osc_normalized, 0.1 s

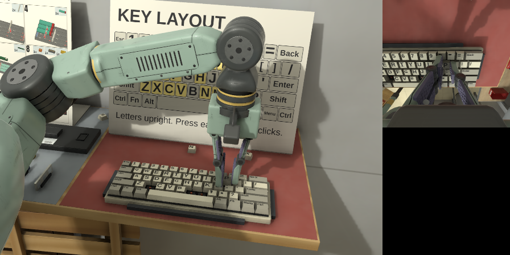R 475 -424 47, 0 0 -100, -21 -98 0, 14. Camera -89 -306 474, 86 -7 -50, -6 -100 4

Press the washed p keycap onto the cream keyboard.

[0.002, 0.001, -0.003, 0.000, 0.000, 0.000, 0.59]
